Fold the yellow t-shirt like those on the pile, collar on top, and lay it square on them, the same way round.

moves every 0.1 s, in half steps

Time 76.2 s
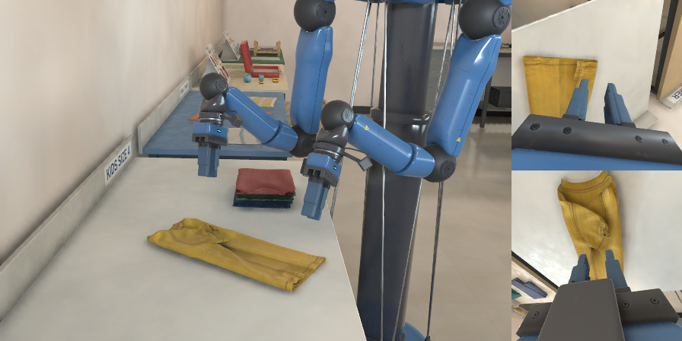C518 R470609577495593463547534581028e534597627 L532611519475586456457449425028e614594570

R500462500e500460500 L500460500e500460500
R500460500e500460500 L500458500e500460500
R501462502e501460502 L500462500e500460500
R500472500e507460503 L500474500e506462501
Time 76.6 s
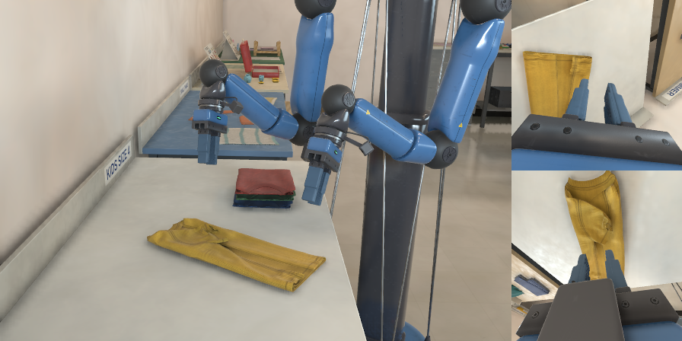C518 R470600577495593463547534581028e534588627 L532603519475586456457449425028e614586570

R500488500e507476503 Le506476501
L503498501
hold
hold
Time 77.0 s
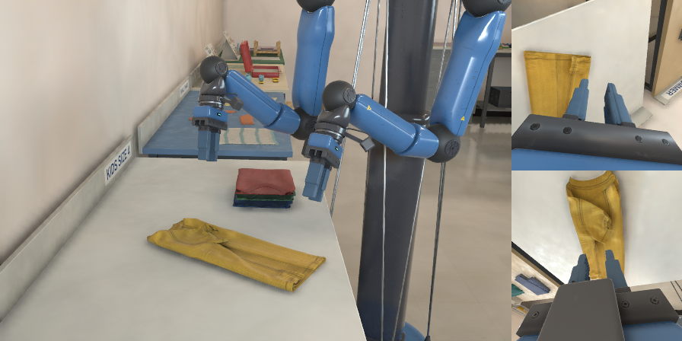C518 R470599577495593463547534581028e535585627 L532601519475586456457449425028e615583571

hold
hold
B501501497
B502504491
B504509482
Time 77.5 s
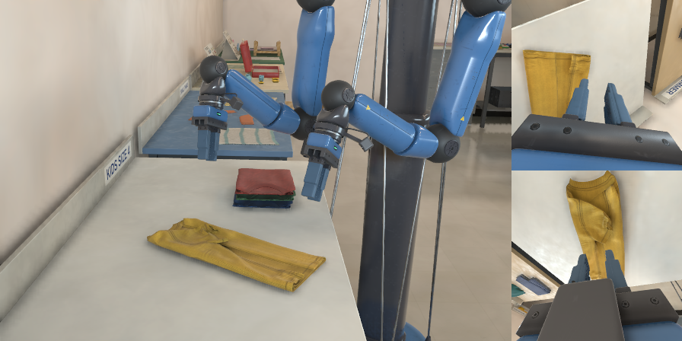C518 R470599578495593463548535581028e536585627 L531601519474586456456449426028e615583570

B506514474
B508517467
B510520460
B512524453
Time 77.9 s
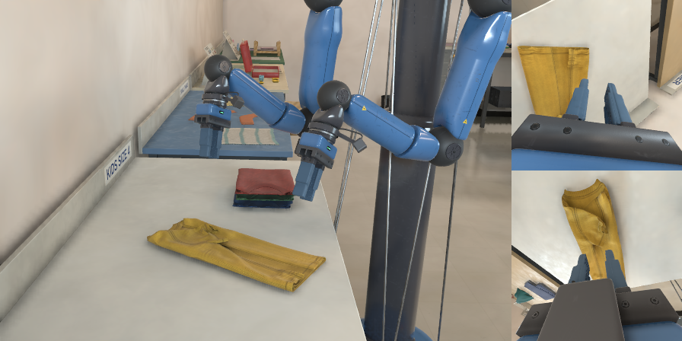C518 R471599584491593464555535576028e541585627 L526601520470586459449449431028e614583562

B513527447
B515529441
B516532436
B518534432
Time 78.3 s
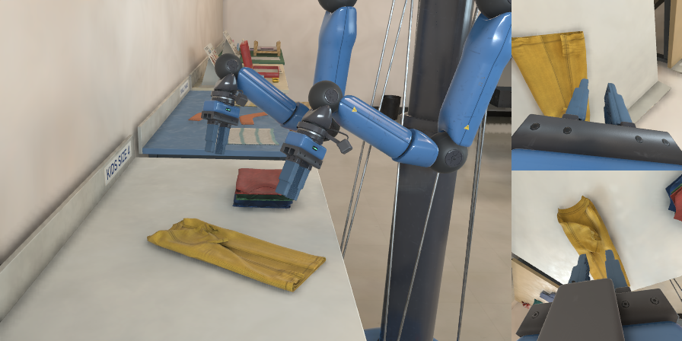C518 R474599595485593466568535565028e551585625 L517601522463586465437449441028e611583547

L499500498 B519536428
B520537424
B520539421
B521540419
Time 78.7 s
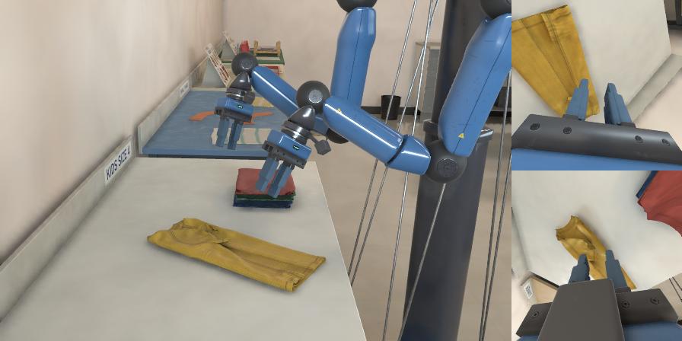C518 R481599608478593471581535547028e563585619 L505601527456586475425449457028e603583530

B521540418
B521540418
B521540418
B521540419
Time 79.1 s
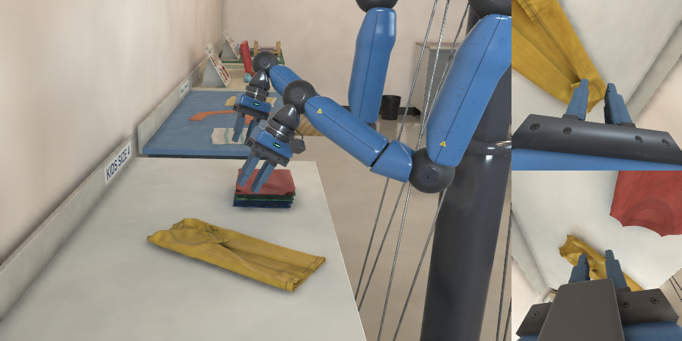C518 R492599620471593477590535526028e573585610 L495601535451586486417449477028e591583514

B521540420
B520538423
B519536427
B518534431
